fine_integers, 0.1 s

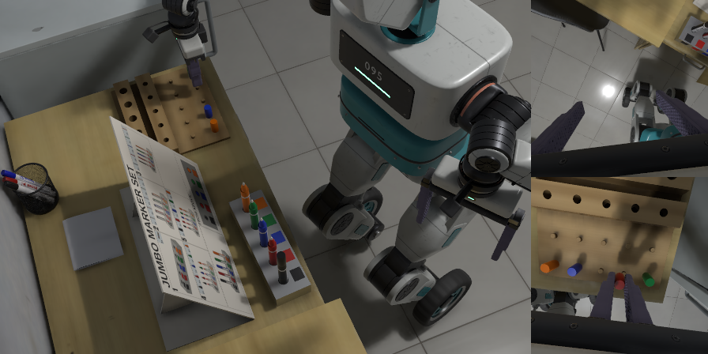R 299 -458 60, 0 0 -100, -30 -95 0, 17. L 248 330 306, 0 0 -100, 33 -94 0, 128. Base. Camera 820 625 1398, -30 -46 -84, -79 61 -6
29854,-45812,6042,-31035,4808,-72,1688,24848,33010,30586,30938,5275,38,12800,0,0,0

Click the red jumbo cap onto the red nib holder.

31470,-42664,8908,-31092,4687,49,0,24872,33024,30572,30936,5274,33,12800,-1,7,2
